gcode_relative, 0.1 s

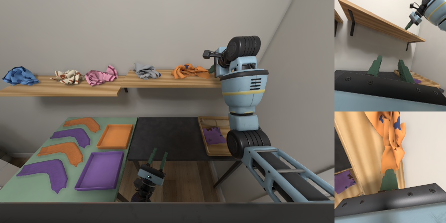R 667 -222 456, 76 8 -65, 64 5 76, 0. L 374 33 178, 86 -35 37, -38 -93 -1, 45. Base. Head 0 42. Camera 109 0 680, 74 0 -67, 0 -100 0

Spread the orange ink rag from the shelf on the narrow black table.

T1 G91 G1 X6.9 Y0.4 Z-5.4 A0.0 B0.0 C0.0 S4.4
